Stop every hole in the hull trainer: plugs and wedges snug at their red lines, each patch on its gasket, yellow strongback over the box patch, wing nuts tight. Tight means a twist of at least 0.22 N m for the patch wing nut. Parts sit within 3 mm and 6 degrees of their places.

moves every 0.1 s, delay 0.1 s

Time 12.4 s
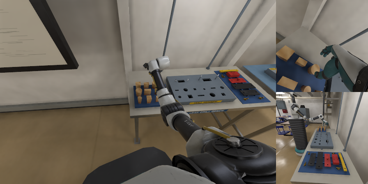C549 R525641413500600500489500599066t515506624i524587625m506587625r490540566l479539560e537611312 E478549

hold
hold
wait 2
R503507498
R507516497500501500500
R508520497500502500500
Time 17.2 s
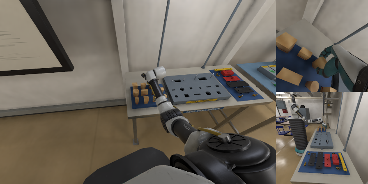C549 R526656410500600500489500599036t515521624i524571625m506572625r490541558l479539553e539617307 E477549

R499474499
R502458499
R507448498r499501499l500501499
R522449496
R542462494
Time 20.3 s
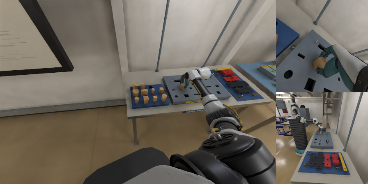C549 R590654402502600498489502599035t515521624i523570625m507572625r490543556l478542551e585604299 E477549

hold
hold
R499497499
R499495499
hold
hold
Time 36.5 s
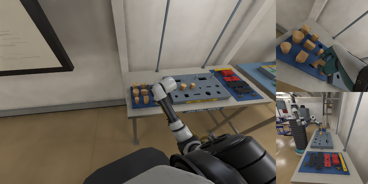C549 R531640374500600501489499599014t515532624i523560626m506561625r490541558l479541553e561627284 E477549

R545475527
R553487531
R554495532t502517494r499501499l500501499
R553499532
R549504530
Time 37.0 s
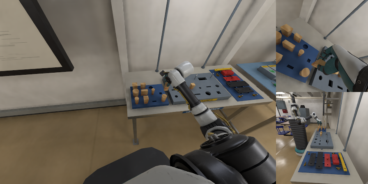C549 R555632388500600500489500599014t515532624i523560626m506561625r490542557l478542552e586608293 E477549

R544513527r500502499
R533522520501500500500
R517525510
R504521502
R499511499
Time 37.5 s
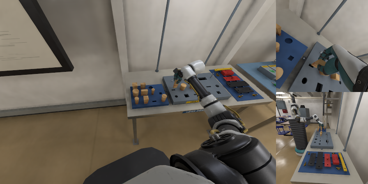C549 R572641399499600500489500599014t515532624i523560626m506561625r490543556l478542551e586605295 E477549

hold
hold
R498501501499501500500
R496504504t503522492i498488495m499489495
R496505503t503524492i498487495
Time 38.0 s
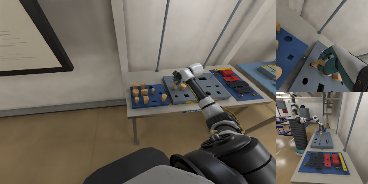C549 R572643400500600500490500599013t515532624i523560626m506561625r490543556l478542551e584607297 E477549

R498506500499500499500t503524491
R499507499m500489495
R499508499500500500500
R499505499
hold
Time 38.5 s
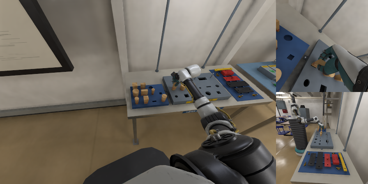C549 R572648400500600499490501599013t515532624i523560625m506560625r490543556l478542551e581609297 E477549

R499499499
hold
hold
R499511499
R499523499
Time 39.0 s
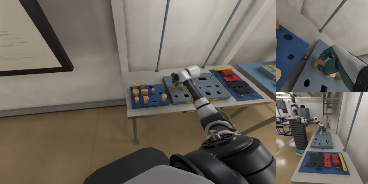C549 R572649400500600499490501599013t515532624i523560625m506560625r490543556l478542551e581609297 E477549

R499520499
hold
hold
hold
R500499499
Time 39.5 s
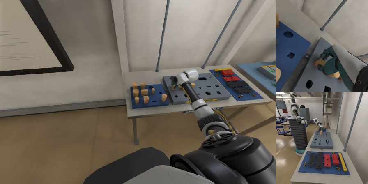C549 R572654401500600499490501599013t515532624i523560625m506560625r490543556l478542551e579611297 E477549

R500496498
hold
R499496499
hold
hold
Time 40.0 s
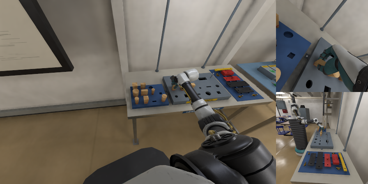C549 R571654400500600499490501599013t515532624i523560625m506560625r490543556l478542551e579611296 E477549

R499498499t502518494i499491497m500491496
R499499499t501506498i500497499m500497499
Rt500499500i500501500m500501500
Rt500497500i500503500m500503500
Rt500496500i500505500m500505500
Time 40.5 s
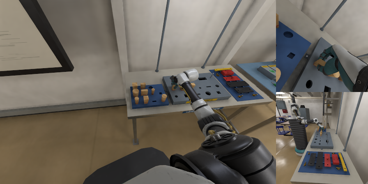C549 R571654400500600499490501599017t515529624i523562626m506562625r490543556l478542551e579611296 E477549

Rt500490500i500512500m500511500r500498504l501498503
R500499499t500493500i500509500m500508500r500499503l500499503
Rt500496500i500505500r500498506l500498505
Rr500499504l500499503
Rr500500504l500500503
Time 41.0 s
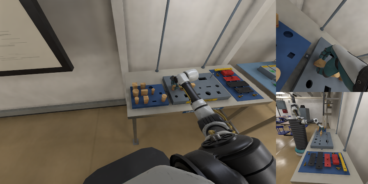C549 R572654400500600499490501599035t515521624i524572626m506571625r490541562l478540556e579611296 E477549

Rr500500502l501500502
R499497499r500500502
Rr500500502
Rr500500502l500500501
Rr500499501
Rr500499501l500499501
hold
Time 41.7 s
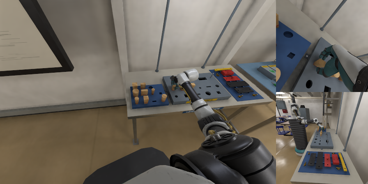C549 R572654400500600499490501599035t515521624i524572626m506571625r490540566l478539559e579611296 E477549

R498491498t500491500i500510500m500510500
R496479497
R483474492500498500500
R463480485500494500500
R446490478500488500500
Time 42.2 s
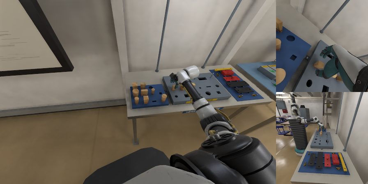C549 R564646397500600499486501599053t515513624i524581626m506581625r490540566l478539559e580611295 E477549

R440496476500484500500
R439498476500480500500
R440499476500478500500
R439499476500476501500
R439498476500476501500
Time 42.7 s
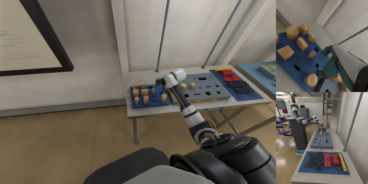C549 R534646385500600500453500588054t515512624i524582626m506581625r490540566l478539559e568621291 E477549

R438498476500477501500
R439498476500479500500
R441500476500481500500
R445501478500485500500
R456504482500490500500
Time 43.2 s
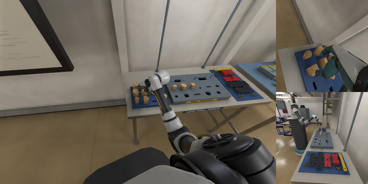C549 R504646373500600501425500566054t515512624i524582626m506581625r490540566l478539559e542628288 E477549

R469509487
R484509493
hold
R498500499
R499499499500499500500
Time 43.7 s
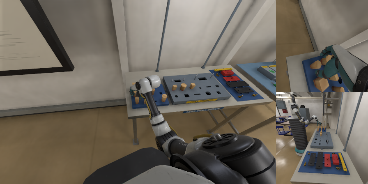C549 R496650370500600500422500563054t515512624i524582626m506581625r490540566l478539559e533630285 E477549

hold
R499498499500500500500
R500499498t500506500i500495500m500495500
R502504497
R504509495t500505500i500495500m500495500
R503514496t500504500i500495500m500495500
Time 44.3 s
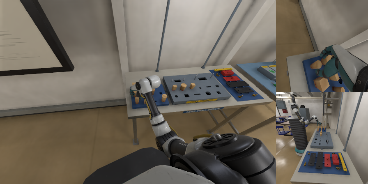C549 R496651369500600500422500562045t515517624i524577626m506577625r490540566l478539559e534630284 E477549

R501515497t500504500i500495500m500495500
R499510499t500504500i500495500m500495500
Rt500504500i500495500m500495500
Rt500504500i500494500m500495500
Rt500504500i500494500m500495500
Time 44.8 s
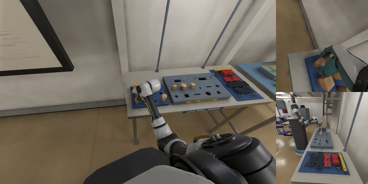C549 R497656369500600500422500562031t515523624i524569626m506569625r490540566l478539559e535631282 E477549

Rt500504500i500494500m500495500
Rt500500499i500494500m500495500
Rt500505499i500498499m500499499
Rt501512497i499496498m500497498r500500498l501501498
Rt502519495i499494497m500495497r500500497
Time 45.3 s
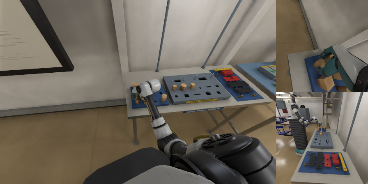C549 R497656369500600500422500562025t515524624i524564626m506565625r490540566l478539559e535631282 E477549

Rt502518495i499492497m500493497r500500497l501500497
Ri499491498r500500497l500500498
Rt501516496r500500497l500500498
Rr500500497l500500498
R499490499r500500497l501501498
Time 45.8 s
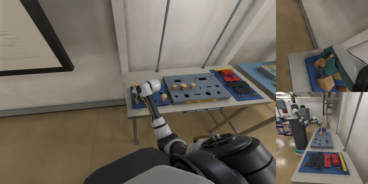C549 R497656369500600500422500562023t515527624i524564626m507565625r490540561l479540555e535631282 E477549

R499476499
R502459500t502516496r500501497l500501498
R506447503
R519449509
R538462517499500500500i498491497r500501499l500501498
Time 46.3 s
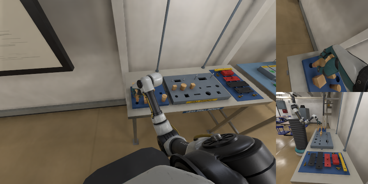C549 R498639370500600501422499562023t515527624i524564626m507565625r490541557l479541552e538627291 E477549

R554478522
R562490522
R563496518m499493498r499501499
R564498514
R564498510
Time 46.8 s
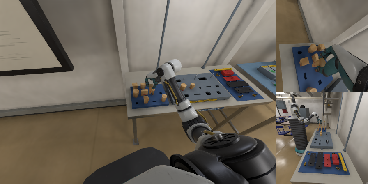C549 R527632380500600499422501562023t515526624i524564625m506565625r490542556l478542551e574613298 E477549

R565498506
R566498502
R566499498
R562505494
R555513492
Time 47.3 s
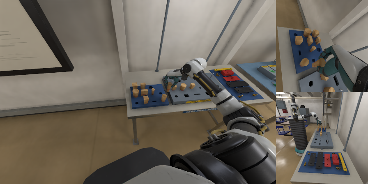C549 R561632383500600500422500562023t515526624i524564625m506565625r490542556l478542551e604585292 E477549

R540521493
R520524496
R505520498
R499509499
hold
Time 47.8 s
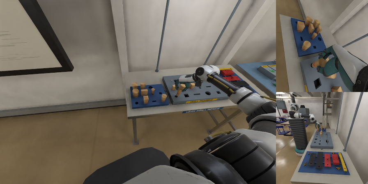C549 R575643381500600500422500563023t515526624i524564625m506565625r490542556l478542551e607582289 E477549

hold
R498500501500500499500t501519495i498490497m500492497r500501500
R497503504501500497500t502522493i498488496m500490496
R496504504t502523493
R497505501
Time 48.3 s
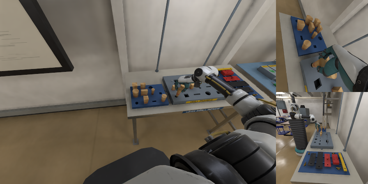C549 R574644382502600500422501562023t515527624i523564625m506565625r490543556l478542551e604586290 E477549

R499508499
R500513499
R499520499
R498523499
R499516499
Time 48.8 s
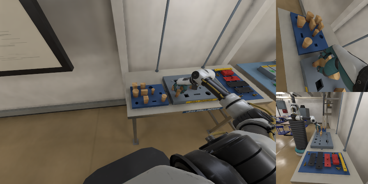C549 R574652382502600500422501563023t515527624i523564625m506565625r490543556l478542551e600594290 E477549

R499505499
hold
hold
R500498498
R500496498
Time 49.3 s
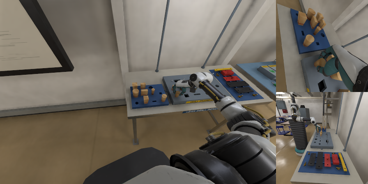C549 R574655382502600501422501563022t515527624i524564625m506565625r490543556l478542551e600595290 E477549

hold
R499496499
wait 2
R499497498t501517495i499490497m500492497
R499499498t500506499i500497499m500497499
Rt500499500i500501500m500501500
Rt500497500i499503500m500503500
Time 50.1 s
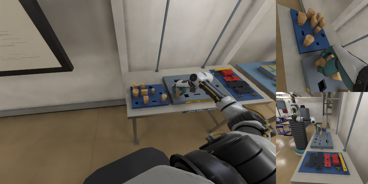C549 R574654382502600501422501563025t515526624i524566625m506566625r490543556l478542551e600595289 E477549

Rt500495500i499505500m500505500
Rt500489500i500512500m500512500r500498503l500498504
Rt500492500i500510500m500510500r500498506l500499503
Ri500506500m500505500r500500505l501498505
Ri500501500r500500503l501499503
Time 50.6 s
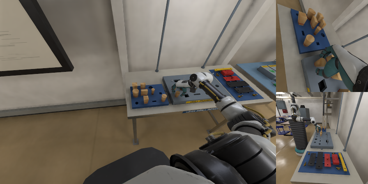C549 R574655382502600501422502562047t515516624i523578626m506578625r490541561l478540554e600595289 E477549

R498491500t500490500i500510500m500510500r500500502l500500502
R496479500t500487500i500513500m500513500r500500502l500500502
R483474501r500500502
R462479502r500500502l500500502
R444488504500500501500
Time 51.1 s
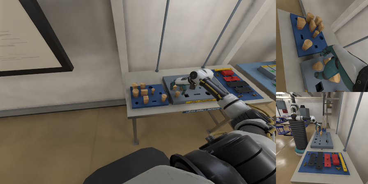C549 R567647383502600501422502562072t515504624i523590626m506590625r490541564l478539558e599594291 E477549

R436494505r500499501l501500501
R435498505r500499501l501500501
R435499505
R436498505500500501500
R436498505
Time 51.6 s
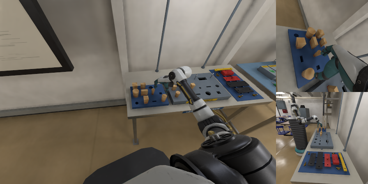C549 R535646385501600500422501563073t515503624i523591626m506591625r490540566l479539559e573615296 E477549

R436499504
R436498504500500500500
R438499504
R443500504
R454504502
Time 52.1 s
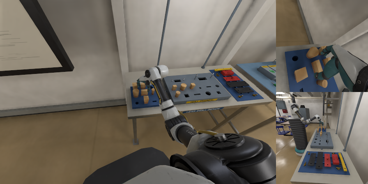C549 R503646388500600499422501563073t515503624i523591626m506591625r490540566l479539559e539621301 E477549

R468507501
R482508500
R493504499
hold
R499498498
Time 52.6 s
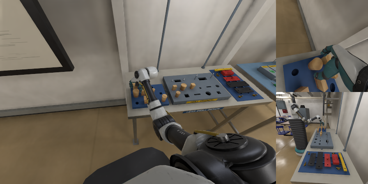C549 R494649388500600500422500563073t515503624i523591626m506591625r490540566l479539559e530621300 E477549

hold
hold
hold
R500504497500500501500t500506500i500496500m500495500
R500510495
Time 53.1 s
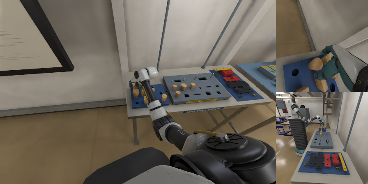C549 R494650388500600500422500563070t515504624i523590626m506590625r490540566l479539559e530621300 E477549

R500515495t500506500i500496500m500495500
R500514497t500505500i500496500m500495500
R499509499t500505500i500496500m500495500
Rt500504500i500495500m500495500
Rt500504500i500495500m500495500
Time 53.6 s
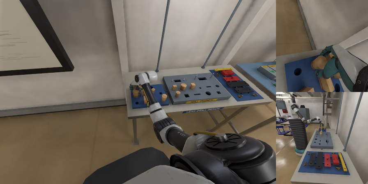C549 R494656387500600500422500563054t515513624i523583626m506581625r490540566l479539559e531623298 E477549

Rt500504500i500495500m500495500
Rt500504500i500495500m500495500
R500498498t500504500i500495500m500495500
Rt500499500i500495500m501500500
Ri500495500m500501500
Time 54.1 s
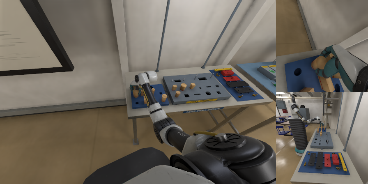C549 R494656387499600500422500563045t515516624i523575626m506576626r490540566l479539559e531623298 E477549

Rt500504500i500499500m500497500
Rt500513498i500497499m499494498r500500498l500500498
Rt501519497i499493499m500491498r500500497
Rr500500497l501500497
Rt501518497i499491499m500490498r500500497
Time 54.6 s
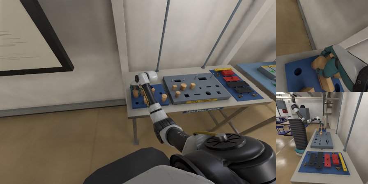C549 R494656387499600500422500563042t515518624i524575626m506575625r490540563l479540557e531623298 E477549

R499490499i499490498r500500497l501501498
R499475499r500500497l500500498
R501458500i499491498r500500497l500500498
R503444500
R516444502500501500500r500501497l500501498
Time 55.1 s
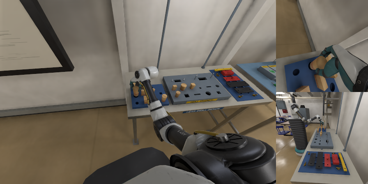C549 R495642387499600500422499563041t515518624i524574625m506574626r490540559l479540554e531620301 E477549

R537456506500504500500
R555472508500508500500
R564487509500513500500r500501499l500501499
R567495508499517500500
R567498507500520500500
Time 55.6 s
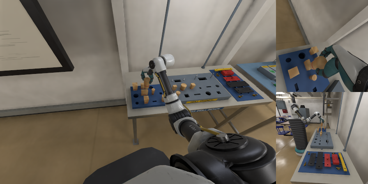C549 R522629392500600500434500575041t515518624i524574625m506574626r490542557l478542552e555616305 E477549

R565498505500522500500r499501499l500500499
R566498504500524500500
R566498503500526500500
R567498502500527499500
R568498500500528499500
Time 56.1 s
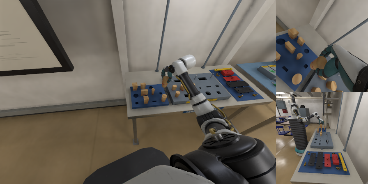C549 R556629395499600500472500596041t515518624i524574625m506574626r490542556l478542551e583606298 E477549

R567498499501528500500
R567498498501528500500
R566498497500527500500
R567498496500527500500
R566498494500526499500
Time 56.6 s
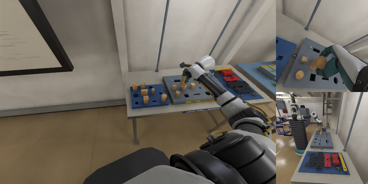C549 R591630395499600500521500598041t515518624i524574625m506574626r490542556l478542551e603588291 E477549

R566498493500524499500
R567498492500522500500
R567498490500520500500
R565499489500518499500
R560507488500514499500
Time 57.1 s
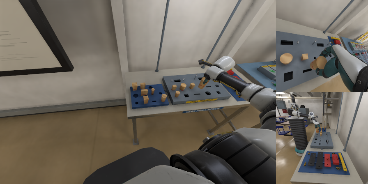C549 R626630391499600500556500583041t515518624i524574625m506574626r490542556l478542551e611569289 E477549

R551520488500508500500
R534529490500503500500
R515531494
R501522497
R497510498
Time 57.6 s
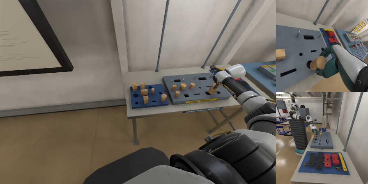C549 R641643388499600500562501578041t515518624i524574625m506574626r490542556l478542551e605584290 E477549

R497501498
hold
hold
hold
hold
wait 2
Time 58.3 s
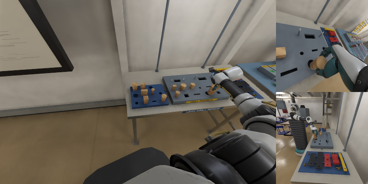C549 R641644388499600500562500578041t515518624i524574625m506574626r490542556l478542551e605585290 E477549

hold
R499498504499501499500
R498498510498501500500
R495499510498500500500
hold
hold
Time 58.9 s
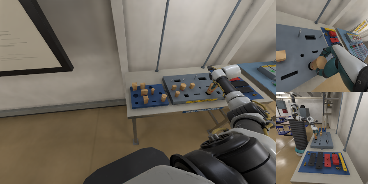C549 R641644392500600498563502578041t515518624i524574625m506574626r490542556l478542551e599590296 E477549

hold
hold
hold
R498501498t503525494i499488497m500487496r500501500
R498505498t503526494
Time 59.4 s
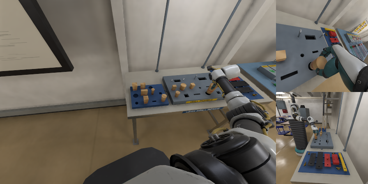C549 R641644392500600498563501578041t515518624i524574625m506574626r490542556l478542551e598590296 E477549

R498510498t503527493i498487497
R498513498
R498520498
R498523498
R498516498
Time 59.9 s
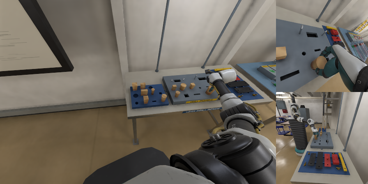C549 R641653392500600498563502578041t516518624i523574625m507574625r490543556l478542551e593595299 E477549

hold
hold
R499497498
R498495499
hold
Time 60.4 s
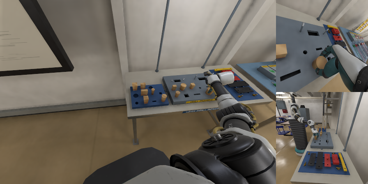C549 R641655392500600498563502578041t516518624i523574625m506574625r490543556l478542551e593595299 E477549

Rt501526494
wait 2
R499497498t500514498i500494499m500493498
R499498498t501500500i501500500m500499500
R498499498t500498500i500502500m500502500
R498499498t500497500i499504500m500504500
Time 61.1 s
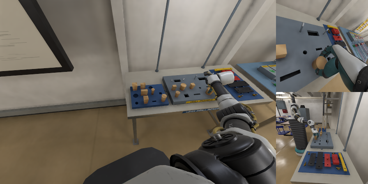C549 R641655392500600498563501578044t516515625i524575625m506575626r490543556l478542551e593595299 E477549

Rt500491500i499511500m500511500r500499502l500499501
Rt499490500i500511500m500512500r500500504l501498505
Rt499494500m500507500r500499504l501499504
Rr500497504l501498504
Rr500498504l500499504
